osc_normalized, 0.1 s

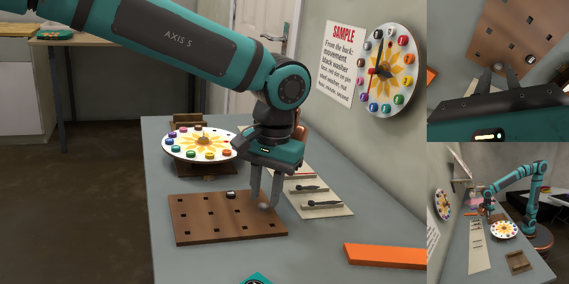R 586 13 36, 0 1 -100, -63 78 0, 30. Base. Camera 288 -531 414, 30 86 -41, 95 -31 5

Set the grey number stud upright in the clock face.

[0.003, 0.004, -0.025, 0.000, 0.000, 0.000, 0.45, 0.000, 0.000, 0.000]
